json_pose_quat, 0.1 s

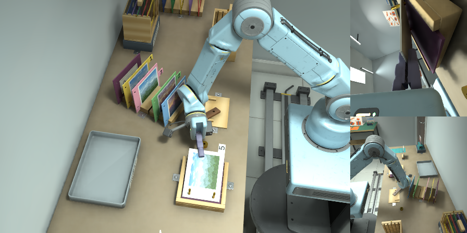R 463 206 860, -25 93 -25, 0 -26 -97, 2. Camera 474 866 1859, 7 -62 -78, -99 -14 3
{"arm": {"position": [0.463, 0.206, 0.860], "rotation": [0.605, -0.786, -0.079, 0.101], "gripper": 0.002}}

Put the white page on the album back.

{"arm": {"rotation": [0.605, -0.786, -0.076, 0.104], "gripper": 0.017}}
